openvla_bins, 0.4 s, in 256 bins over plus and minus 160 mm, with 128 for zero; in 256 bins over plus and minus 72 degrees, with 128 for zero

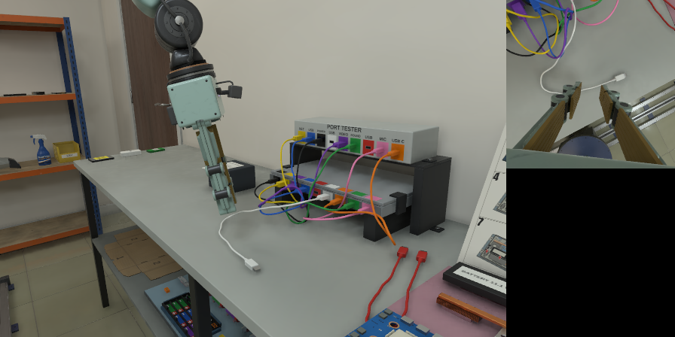R -56 60 714, 24 95 22, 2 22 -98, 42. Camera 343, -4 -97 -25

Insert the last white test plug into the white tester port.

144 137 101 140 182 152 60
